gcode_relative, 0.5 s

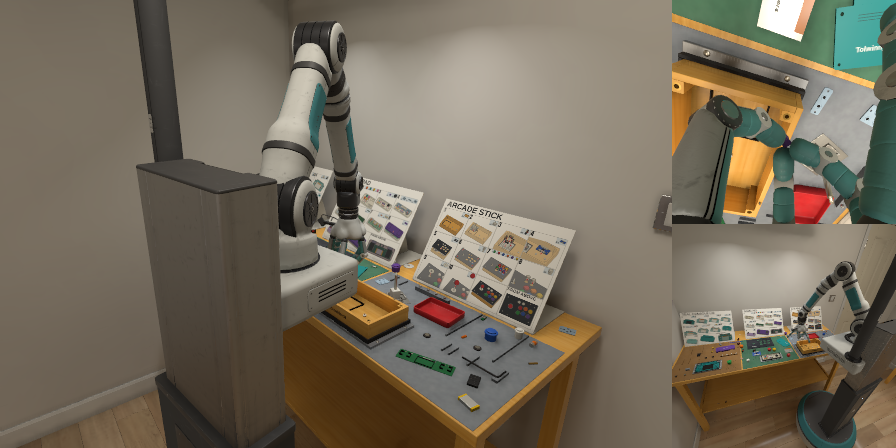R 455 180 963, 1 -2 -100, 72 -69 2, 9, tips 0 -12 132, 102 -33 138, 8 10 133, -8 10 133, -102 -33 138. Base. Camera -395 -574 1465, 69 65 -31, 69 -72 1

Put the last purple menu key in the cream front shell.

G91 G1 X-21.8 Y123.2 Z-10.7 A0.0 B-0.4 C-27.6 S0.0
